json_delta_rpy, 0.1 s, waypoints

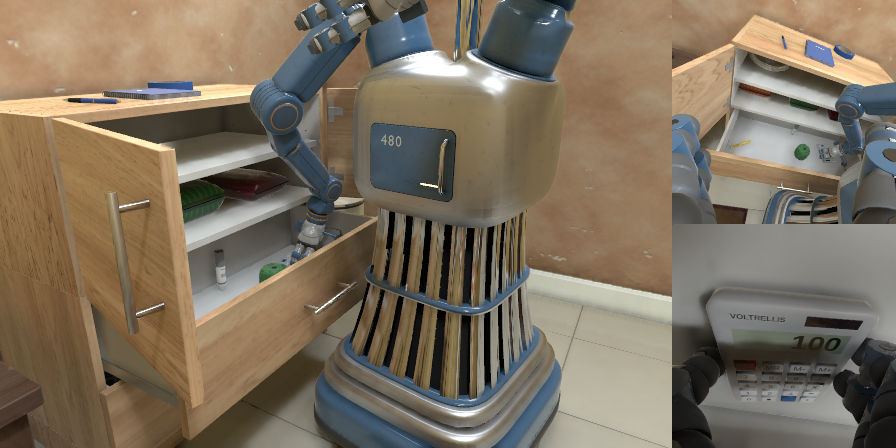R 29 -434 329, 16 -23 -96, 88 48 3, 85, tips 0 -54 116, 14 57 117, -16 51 117. L 428 54 931, 9 -94 -32, -91 -22 37, 115, tips 0 72 116, 15 -71 117, -15 -71 117. Camera 945 495 877, -71 -63 -33, -66 75 -1

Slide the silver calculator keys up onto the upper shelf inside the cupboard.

{"right": {"position": {"x": 11.2, "y": 26.4, "z": 28.4}, "rotation": {"roll": -5.2, "pitch": 1.0, "yaw": -3.1}, "grip": 0.59, "thumb": {"thumb_x": 0.0, "thumb_y": 16.2, "thumb_z": -0.9}, "index": {"index_x": 0.3, "index_y": -16.4, "index_z": 1.1}, "middle": {"middle_x": 1.0, "middle_y": -13.3, "middle_z": 0.0}}, "left": {"position": {"x": -0.1, "y": -0.1, "z": 0.4}}}
